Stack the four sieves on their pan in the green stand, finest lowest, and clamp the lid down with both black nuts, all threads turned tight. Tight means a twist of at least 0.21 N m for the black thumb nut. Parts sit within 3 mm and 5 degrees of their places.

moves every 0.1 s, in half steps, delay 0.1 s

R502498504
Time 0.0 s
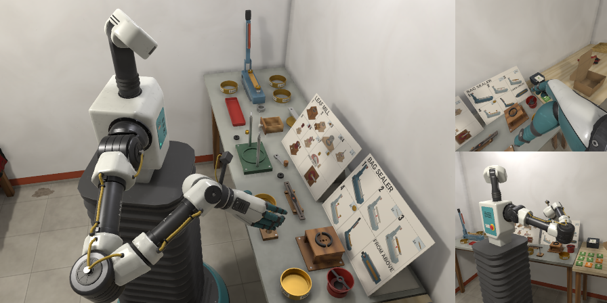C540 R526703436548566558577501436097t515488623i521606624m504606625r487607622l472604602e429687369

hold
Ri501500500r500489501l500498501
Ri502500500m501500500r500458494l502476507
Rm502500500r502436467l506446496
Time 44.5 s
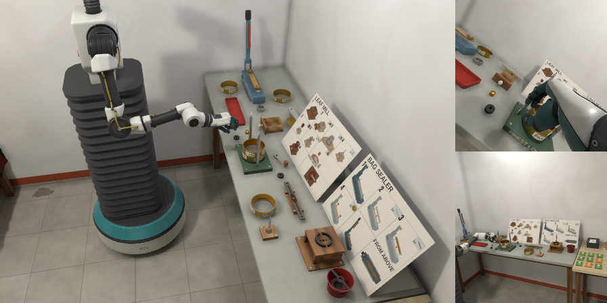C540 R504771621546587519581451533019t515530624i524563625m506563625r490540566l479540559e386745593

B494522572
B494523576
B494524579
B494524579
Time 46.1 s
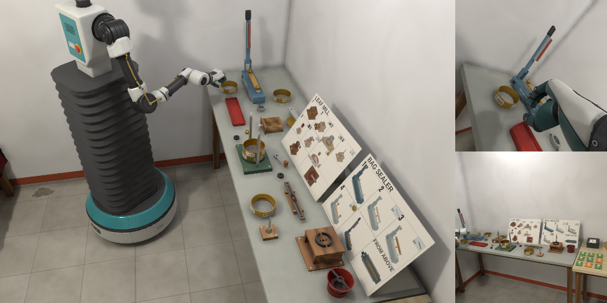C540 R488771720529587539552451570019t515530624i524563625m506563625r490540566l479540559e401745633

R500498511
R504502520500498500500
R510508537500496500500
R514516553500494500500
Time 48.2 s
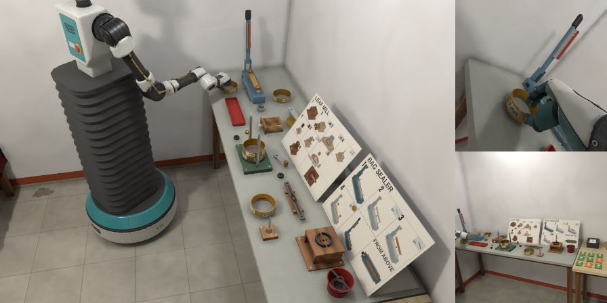C540 R495791743526587542545451575019t515530624i524563625m506563625r490540566l479540559e409744660

R497530499
R497522499t500504500i500495500m500495500
R498510501t500504500i500495500m500495500
Ri500495500m500495500
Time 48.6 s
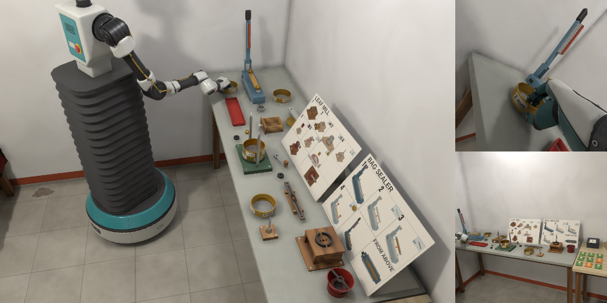C540 R495796743526587542545451574009t515535624i524558626m506558626r490540566l479540559e410744661

Rt500504501i500494500m500495500
Rt500504500i500497499m500494499
Rt501505498i499497498m500498498
R497494499t501511496i498494498m500496497r500500498l500500498
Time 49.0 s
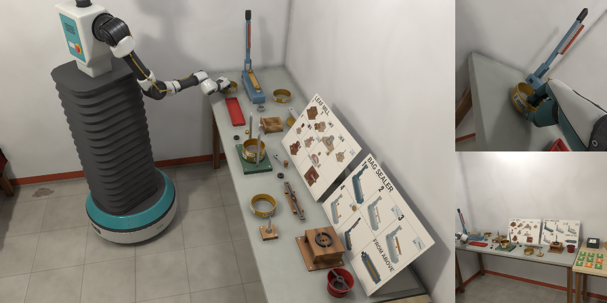C540 R495796743526587542545451575004t515536625i524555626m506554626r490540566l479540559e410744661

R497484499t502515494i498492497m500493496r500500497
R497466499l500500497
R497444499t502515494i498492497m499492496r500500497
R490430491m499492496r500500497l501501498
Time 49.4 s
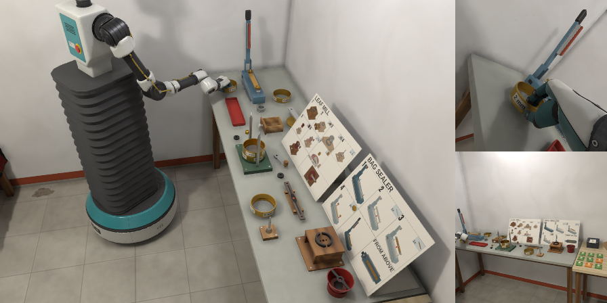C540 R495791743526587542545451575001t515538624i524553625m507554625r490540563l479540556e409744660

R474422476t502515495l501501498
R458426457r500500497l500501498
R442430442
R433444431r500501497l500500498
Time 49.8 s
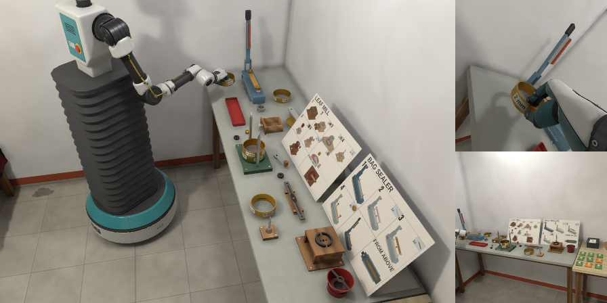C540 R488777736526587541545451575001t515538624i523553625m507554625r490540559l479541554e402747649

R427458427
R431472430l500501498
R439482439501500502500r499501499
R454488454
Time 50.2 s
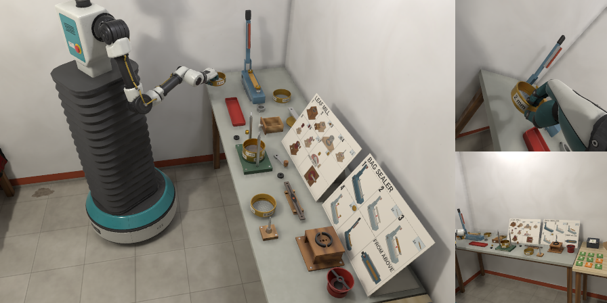C540 R475771722526587542546451574001t515538624i523553625m507554625r490541557l478542552e393747631

R468494470
R483496486r500501499l500500499
R491498495
hold
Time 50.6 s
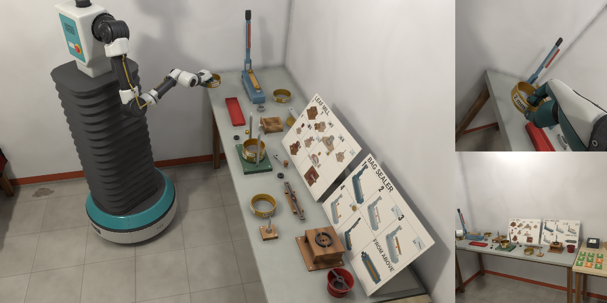C540 R471771718525587542546451574001t515538624i523553625m507554625r490542556l478542551e391745625

hold
hold
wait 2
R501498502
hold
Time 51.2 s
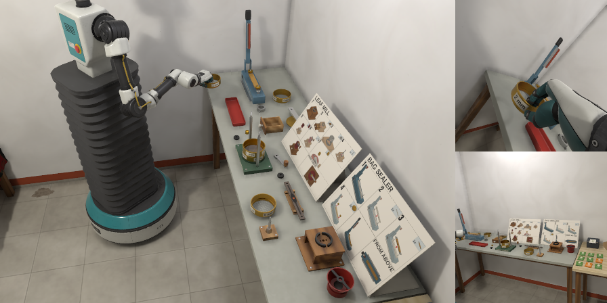C540 R471771718525587542546451574001t515538624i523553625m507554625r490542556l478542551e391745625

hold
hold
hold
B500497494
B500492482
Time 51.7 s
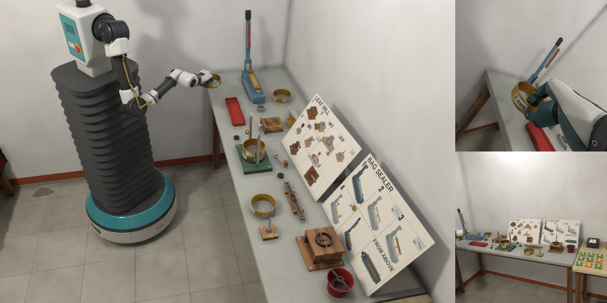C540 R471771718525587542546451574001t515538624i523553625m507554625r490542556l478542551e391745624

B501486468
Rt503515495i499494498r500501500 B501481455
B501476445
B501472436
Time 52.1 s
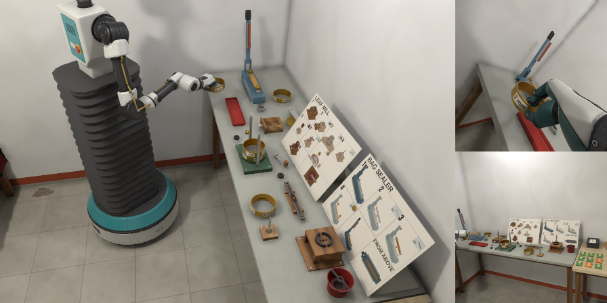C540 R479771700529587539553451569001t515538624i524553626m507554625r490542556l478542551e390745614

B500469428
B500468423
B500467421
B500467422
